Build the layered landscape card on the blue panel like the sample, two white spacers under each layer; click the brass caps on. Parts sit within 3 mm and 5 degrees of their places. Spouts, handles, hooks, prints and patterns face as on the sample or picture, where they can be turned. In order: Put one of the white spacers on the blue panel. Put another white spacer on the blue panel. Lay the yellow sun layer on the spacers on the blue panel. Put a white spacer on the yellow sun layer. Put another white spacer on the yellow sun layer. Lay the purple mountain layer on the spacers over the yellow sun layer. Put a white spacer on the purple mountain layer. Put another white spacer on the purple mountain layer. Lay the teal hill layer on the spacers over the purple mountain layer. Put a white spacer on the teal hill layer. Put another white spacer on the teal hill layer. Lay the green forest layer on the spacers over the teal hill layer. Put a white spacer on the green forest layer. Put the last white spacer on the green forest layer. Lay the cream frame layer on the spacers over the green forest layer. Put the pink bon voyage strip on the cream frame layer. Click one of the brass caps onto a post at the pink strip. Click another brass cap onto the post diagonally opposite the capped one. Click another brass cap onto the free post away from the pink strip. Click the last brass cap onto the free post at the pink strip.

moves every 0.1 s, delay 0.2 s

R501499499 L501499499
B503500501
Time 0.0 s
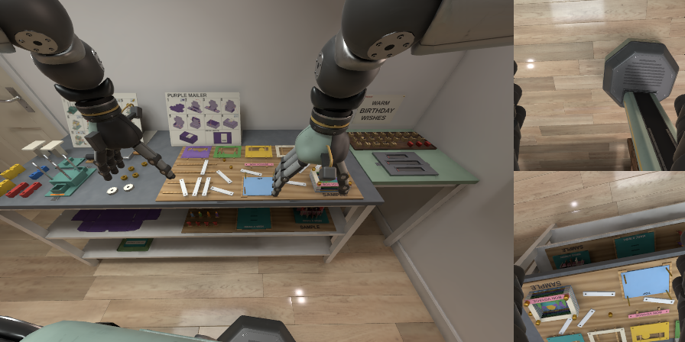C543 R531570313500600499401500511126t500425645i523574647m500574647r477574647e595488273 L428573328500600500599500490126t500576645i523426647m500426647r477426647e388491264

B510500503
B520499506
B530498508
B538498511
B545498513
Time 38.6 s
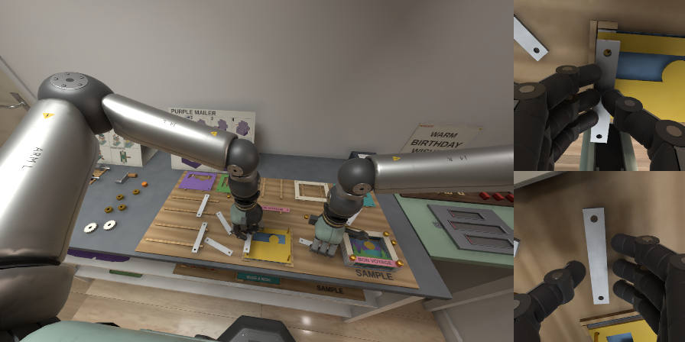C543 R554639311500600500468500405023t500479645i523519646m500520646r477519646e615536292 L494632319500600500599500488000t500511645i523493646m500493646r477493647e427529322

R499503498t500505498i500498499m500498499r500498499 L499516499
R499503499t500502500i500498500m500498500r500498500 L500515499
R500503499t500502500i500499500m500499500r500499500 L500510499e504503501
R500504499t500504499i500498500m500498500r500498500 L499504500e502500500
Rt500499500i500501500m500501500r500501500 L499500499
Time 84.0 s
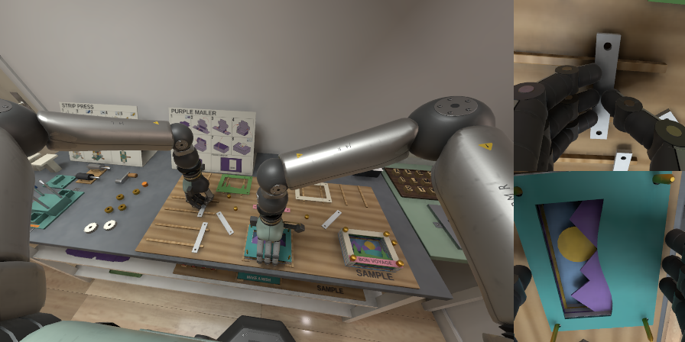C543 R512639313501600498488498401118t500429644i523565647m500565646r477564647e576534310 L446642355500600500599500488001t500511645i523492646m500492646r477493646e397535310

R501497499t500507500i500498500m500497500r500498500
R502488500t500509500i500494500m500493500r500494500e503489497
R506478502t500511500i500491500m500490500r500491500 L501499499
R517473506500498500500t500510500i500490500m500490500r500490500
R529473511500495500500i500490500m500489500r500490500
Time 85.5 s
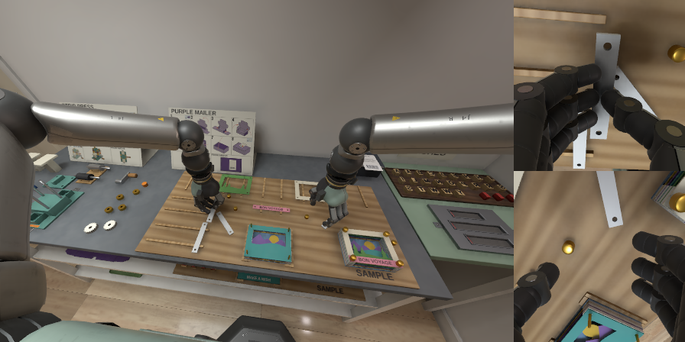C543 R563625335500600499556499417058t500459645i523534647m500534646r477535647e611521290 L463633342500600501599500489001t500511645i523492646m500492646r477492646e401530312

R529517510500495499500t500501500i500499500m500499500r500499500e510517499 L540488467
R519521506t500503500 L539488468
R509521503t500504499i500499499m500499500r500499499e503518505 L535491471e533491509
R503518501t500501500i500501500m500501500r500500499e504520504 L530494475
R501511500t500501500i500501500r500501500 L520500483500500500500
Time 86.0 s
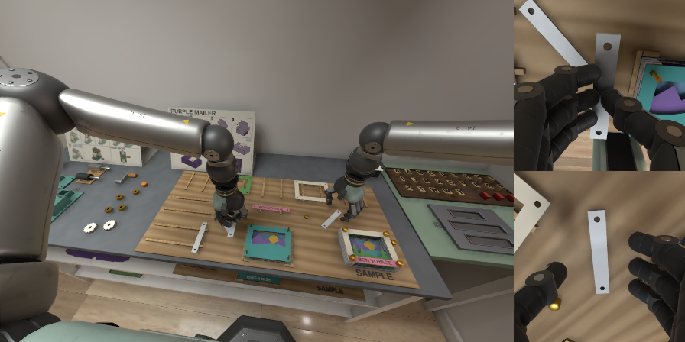C543 R577634341500600499564499423051t500464645i523532647m500533646r477533647e617530289 L485627325500600500599500489001t500511645i523492646m500492646r477492646e417525317

Rm500501500 L510505490
L503504496
hold
hold
hold
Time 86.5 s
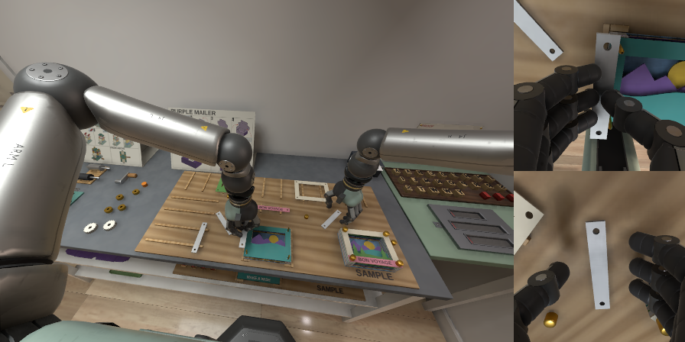C543 R578637341500600500564499423051t500465645i523533647m500533646r477533646e617533289 L491628320500600500599500489001t500511645i523492646m500492646r477492646e423525319

hold
hold
R499499499
R498499499 L498500499
hold
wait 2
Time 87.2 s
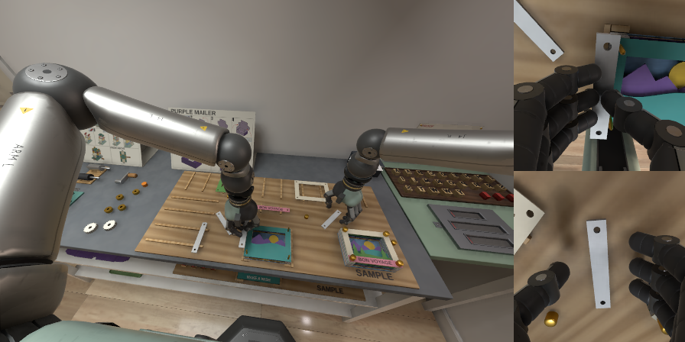C543 R577637341500600500564499423051t500465645i523533647m500533646r477533647e617533289 L490628320500600500599500489001t500511645i523492646m500492646r477492646e423525319

Rt500504500i500497500m500497500r500497500 L503500497499500500500
R499500498t500507500i500493500m500493500r500493500 L507502494
Rt500510500i500490500m500490500r500490500 L508503493
R499501499t500512500i500489500m500489500r500489500 L507503494500501500500
R499501499t500512500i500488500m500489500r500488500 L504502496
R499501499501501500500t500512500i500489500m500489500r500489500 L501502498
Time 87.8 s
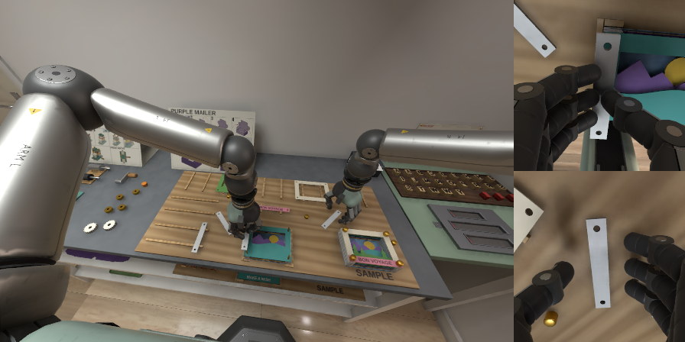C543 R577637341500600500564499423040t500470645i523527647m500527646r477528647e617533289 L493629318500600499599500488001t500511645i523492646m500492646r477492646e426526320

R499501499t500504499i500498500m500498500r500498500 L499505499
R499502499500500500500t500501500i500499500m500499500r500499500 L499507499
R500502499t500503500i500497500m500498500r500497500 L499508499
R500502499t500502500i500498500m500499500r500498500 L499508499
R500502499t500505498i500497499m500497499r500497499 L500508499500500500500
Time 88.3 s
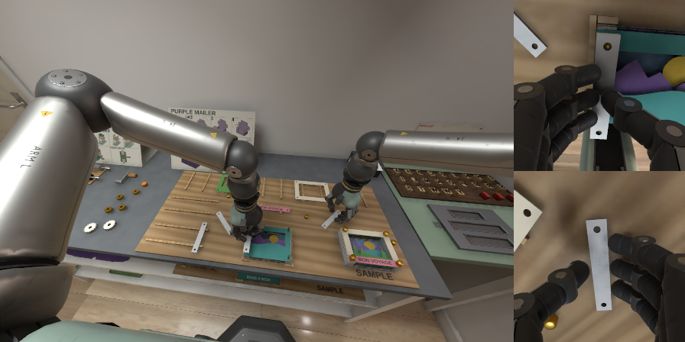C543 R577639341500600500563500423018t500482645i523517647m500517646r477517647e617534289 L494632317500600499599500488001t500511645i523492646m500492646r477492646e427528321

R499503499t500502500i500499500m500498500r500498500 L500507499
R499503499t500502500i500498500m500499500r500499500 L499505499
R499503499t500504499i500497500m500498500r500498500 L499503499
R499502499t500499500i500499500m500501500r500500501
R499501499t500499500m500499500r500499500
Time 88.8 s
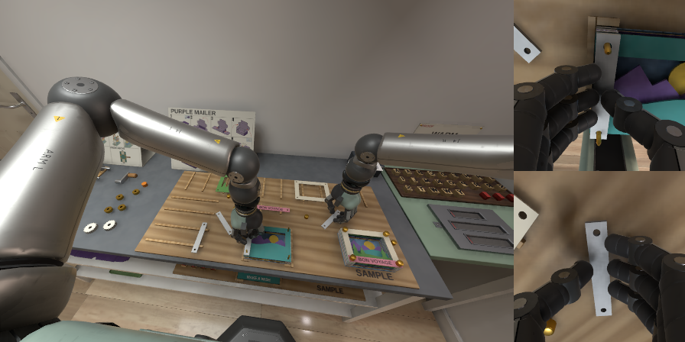C543 R577641341500600500563500423011t500486644i523513647m500514646r477514647e617535290 L494636317500600499599500488001t500511645i523492646m500492646r477492646e428531322

Rt500498501i500501500
hold
hold
R500500499t500503500i500496500m500498500r500496500 L499500500t500494497i500502499m500503499r500503499
R500501499t500505500i500495500m500496500r500495500 Lt500499499i500498500m500498500r500498500
Rt500505500i500495500r500495500 Lt500505500i500494500m500493500r500493500
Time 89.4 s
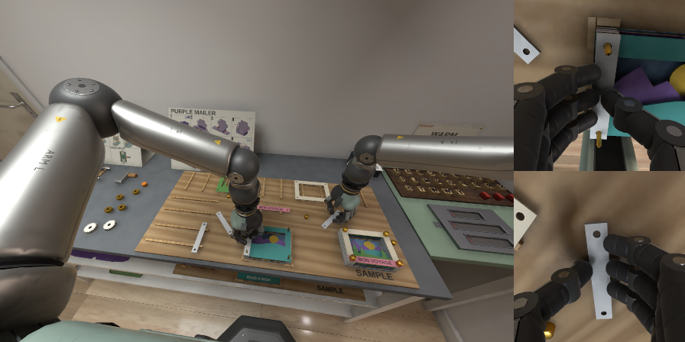C543 R577642341500600500563500423010t500485645i523512647m500513646r477512647e617535290 L494637317500600499599500488001t500511644i523492646m500492646r477492646e428531322

Rt500505500i500495500m500496500r500495500 Lt500507500i500492500m500492500r500492500
Rt500505500i500495500m500496500r500494500 Lt500507501i500493501
Rt500500501i500499500m500496500 Li500496501
Rt500500499m500496500r500500499
Rt500504498i500496499m500500499r500497499
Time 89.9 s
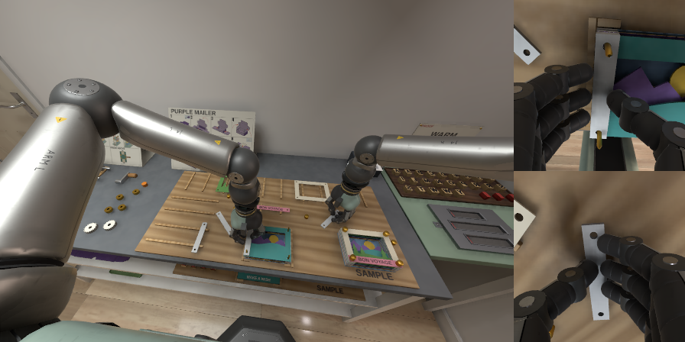C543 R577642341500600500563500423000t500490646i523508648m500508646r477507647e617536290 L494637317500600499599500488014t500516645i523485646m500485646r477485647e428531322

Rt500508497i500495498m500498499r500496498
Rt500510496i500494497m500497498r500494498
L499497499t500502500i500498500m500498500r500498500
L499489500500497500500t500505500i500495500m500495500r500495500
L499481503500492500500t500509500i500492500m500492500r500492500
R499500499 L497478513500485500500t500511500i500490500m500490500r500489500
R499499499 L495479524500479501500t500512500i500489500m500488500r500488500
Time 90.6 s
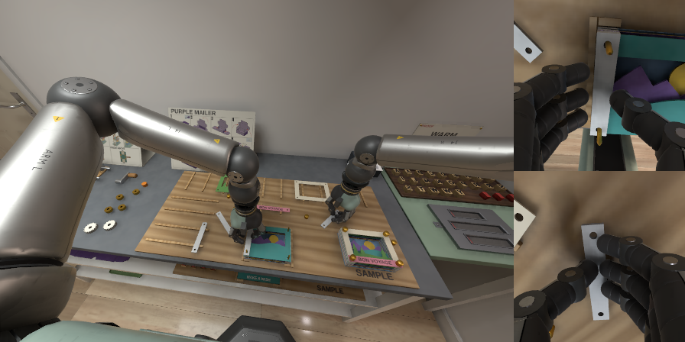C543 R577642341500600500563500423000t500490645i523508647m500508646r477507647e617536290 L494634318500600499600500491021t500520645i523481647m500481646r477481647e427529321

L494486531500476501500t500512500i500488500m500488500r500488500
R499497499 L493494535500474500500t500512500i500488500m500488500r500488500
R497492498500499500500 L493501536500474500500t500512500i500488500m500488500r500488500e499504501
R493487495500496500500 L493504536500475501500t500513500i500488500m500488500r500488500
R482484488500490500500 L493505536501474501500t500513500i500488500m500488500r500488500
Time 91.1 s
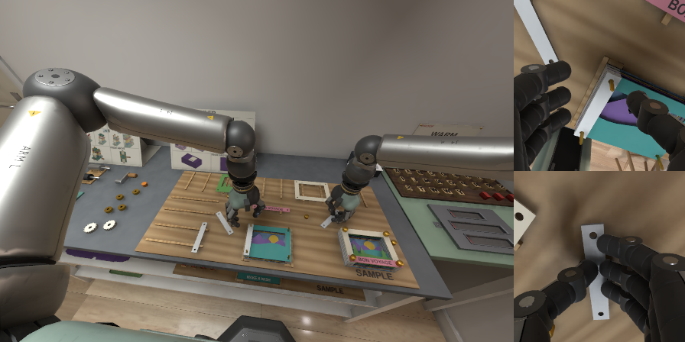C543 R577641341500600500564500423000t500490645i523507647m500508646r477507647e617535290 L491627333500600499594501533054t500536645i523465647m500465646r477464647e424528320

R471484482500484500500 L493506535501474500500r500492500
R462485478500480500500 L492506536500474500500
R459486477500479500500 L492506536500475500500
R457485476500477500500 L493505537501474500500
R457486475500477500500e478486511 L493506536500474501500e517505505
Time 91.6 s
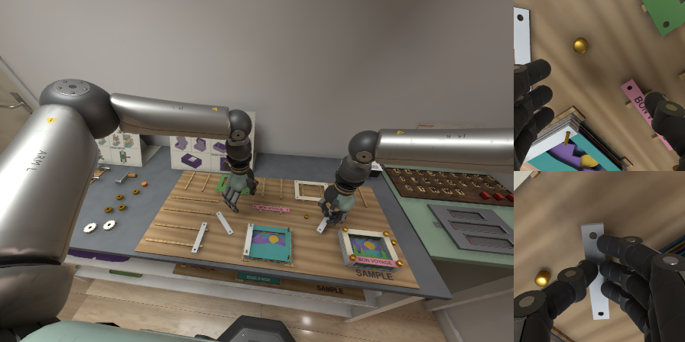C543 R565634334500600500579500439000t500490645i523507647m500508646r477507647e615530290 L488630352499600498571502571080t500549645i523452647m500452647r477452647e425532322

R458486475500478500500 L493506536500475501500e522502504
R460487476500480500500 L494505536501476500500e521506504
R464490478499483500500 L494507534501478500500e522514505
R469493481499487501500 L494508531500481500500
R479499488500493501500 L496509520500489500500
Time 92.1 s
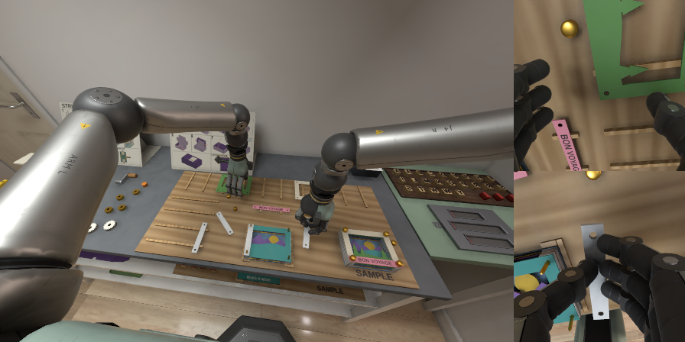C543 R543627321501600501597500476000t500490645i523507647m500508646r477507647e603523296 L484634372500600498529502596082t500550645i523451647m500451647r477451647e434536324

R490504493 L499509510
R497503497 L500505503
hold
R500500499
hold
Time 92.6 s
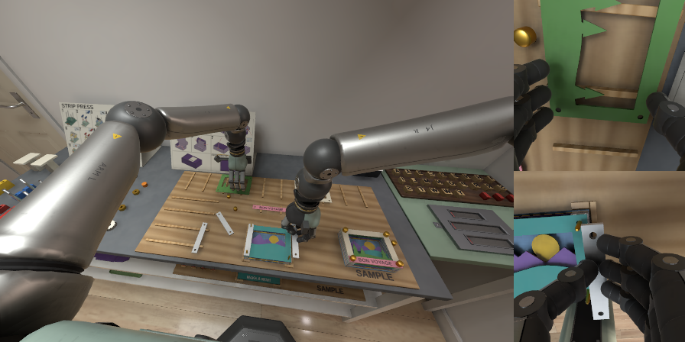C543 R533627315500600500599500489000t500490645i523507647m500508646r477507647e597522299 L482639382500600497512503599082t500550645i523451647m500451647r477451647e442542325

hold
hold
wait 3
R496501500 L499500499t500503500i500497500m500497500r500497500
R492503500499500500500 Lt500507500i500493500m500493500r500493500
R491503500 L500501499t500510500i500490500m500490500r500490500
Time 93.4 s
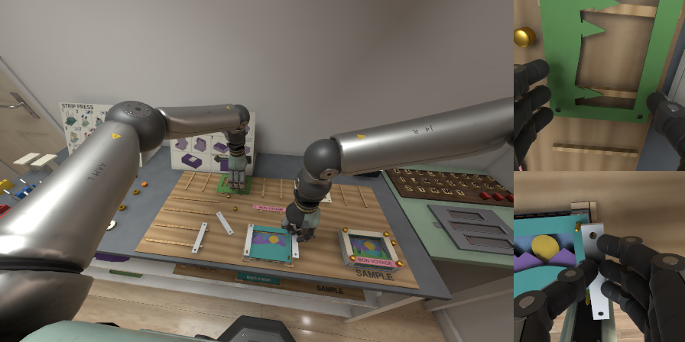C543 R533627315500600500599500488000t500490645i523507647m500508646r477507647e596523300 L482639383500600498512502599082t500550645i523451647m500451647r477451647e441542325

R492502500 Lt500512500i500489500m500489500r500489500
R495502499 L500501498t500513500i500489500m500489500r500489500
R498503499 L500501498t500513500i500489500m500489500r500489500
R500505499 L500501498t500509499i500493499
R500507499 L500501499m500497500
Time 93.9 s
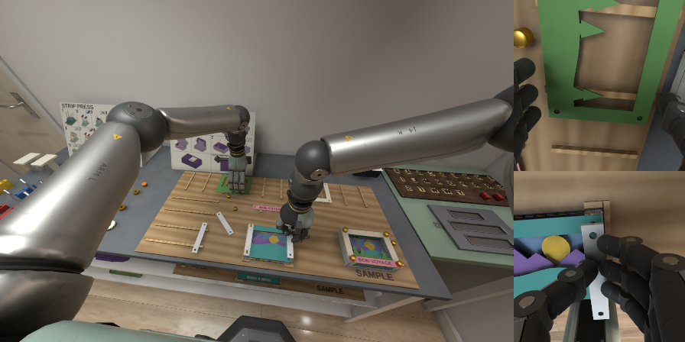C543 R530629315500600499599500489000t500490645i523507647m500508646r477507647e593524302 L482639382500600498512502599111t500565645i523436647m500436647r477436647e442542325

R500508499 L500502499t500501500
R500508499 L500503499
R500508499 L499503499501500501500
R500507499 L499503498
R500505498 L500505498
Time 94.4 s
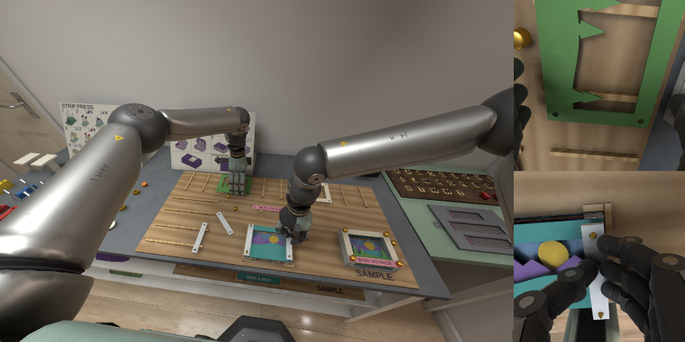C543 R530633315500600499599500488000t500490645i523507647m500508646r477507647e592527303 L482641383500600498512502599122t500571645i523431646m500431647r477431647e442543325

R499503499 L500507498
L500506499
R500500499 L500505499
L500503498
L500502498
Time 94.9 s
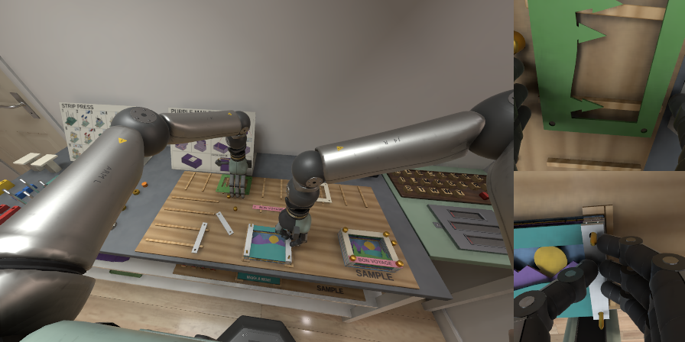C543 R529636315500600499599500488000t500490645i523507647m500508646r477507647e592529303 L482644383499600499512502599122t500571645i523431646m500431647r477431647e442545326

hold
hold
Lt500500499
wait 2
Lt500499500
L500499497
hold
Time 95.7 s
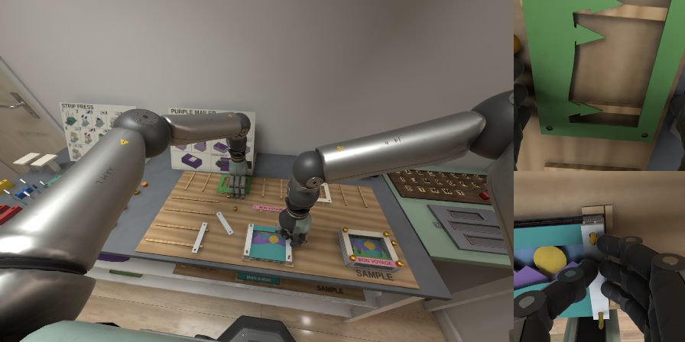C543 R530636315500600499599500488000t500490645i523507647m500508646r477507647e592529303 L482645383499600499512501599123t500571644i523431646m500431647r477431647e443546326

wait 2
Rt500508496i500495498m500498499r500496498 Lt500495501i500504500m500503500r500502500
Rt500502498i500500499m500502500r500501499 Lt500494501i500506500m500505500r500504500
Rt500495499i500506499m500507500r500507499
Rt500493500i500508500m500508501r500508500 Li500505500m500504500r500504500
Rt500492500i500508500m500506500r500507500 Lt500496500i500505500m500504500r500504499
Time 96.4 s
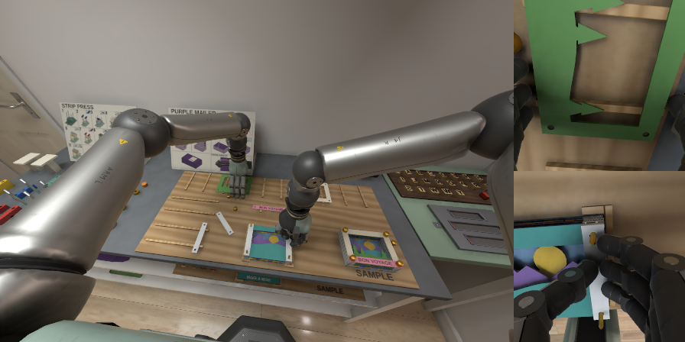C543 R530636315500600499599500488002t500490644i523509646m500510646r477509646e592529303 L482645382499600499512501599115t500568645i523437647m500436647r477434647e442545326

Lt500496500i500505500m500504500
Rt500498500i500502500 Lt500495500i500505500m500504500r500504500
Rm500501500 Lt500500501i500501500m500504500r500505500
Lm500505500r500505500
Lm500505500r500505500
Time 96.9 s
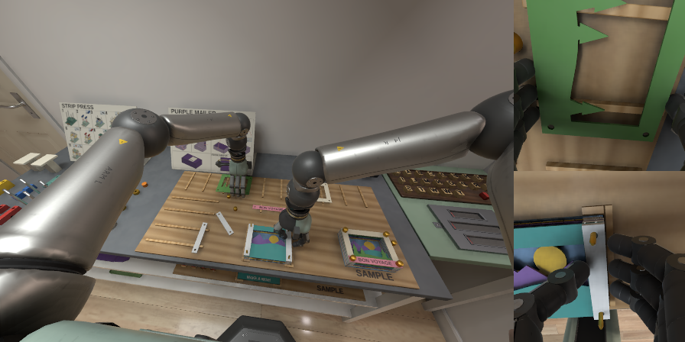C543 R530636315500600499599500488015t500482645i523516646m500515646r477516646e592529304 L482645382499600499512501599108t500567644i523441646m500441647r477440647e442545326

Lt500494501i500502500m500500501r500500501
Lt500490502i500504501m500500501r500501501
Lt500489502i500505501m500502501
Lm500504500r500504500
Lt500491501
hold
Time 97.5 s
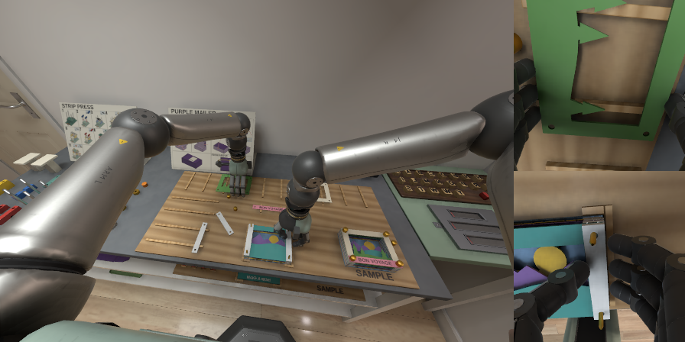C543 R530636315500600499599500488016t500483645i523516646m500516646r477516646e592529304 L482645382499600499512501599106t500566645i523442647m500442647r477441647e442545326

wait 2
R501489501500505500500t500496500i500504500m500504500r500504500 L500491497
R504480506500511500500t500492500i500507500m500508500r500508500 L501481495
R510480516500518500500t500490500i500510500m500510500r500510500 L504472487
R517486526500525500500t500488500i500511500m500511500r500511500 L509471476
R520494532500527500500t500488500i500512500m500512500r500512500e507500496 L514477466
R522500534500527499500t500488500i500512500m500512500r500512500 L517483458e490480495
